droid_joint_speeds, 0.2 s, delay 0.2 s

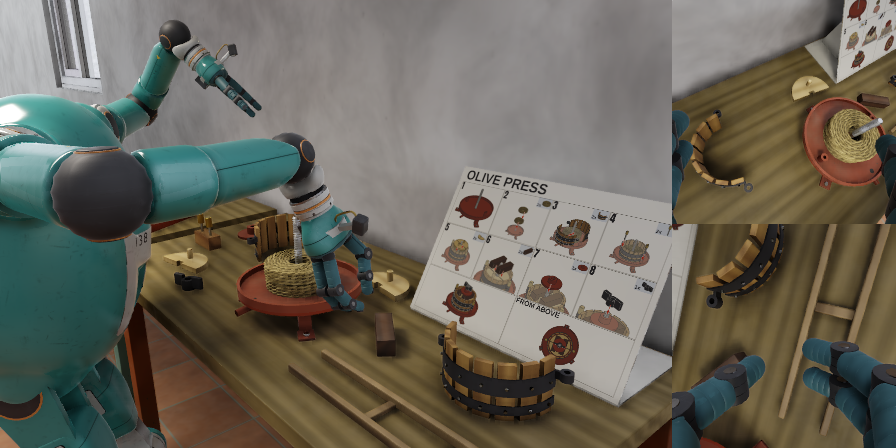R joints 75 80 -62 116 -108 75 13, 502 -302 973, 40 -4 -92, -67 -69 -26, 26, tips 0 -22 145, 12 21 147, -12 21 147. L joints 24 88 36 133 -81 88 -43, 368 306 1204, 66 -25 -71, -18 -97 17, 126, tips 0 75 145, 12 -74 147, -12 -74 147. Torso joints 477. Base. Camera 344 -1095 1338, 15 94 -30, 99 -17 -3

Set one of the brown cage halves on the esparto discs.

[-0.01, -0.01, 0.00, -0.01, 0.00, 0.00, 0.00, 0.79, 0.000, 0.000, 0.000, 0.000, 0.000, 0.000, 0.000, 0.000, 0.000, -0.57, 0.06, -0.75, -0.18, -0.74, -0.42, 0.32, 0.00, 0.000, 0.000, 0.000, 0.000, 0.000, 0.000, 0.000, 0.000, 0.000, 0.001, 0.000, 0.000, 0.00]
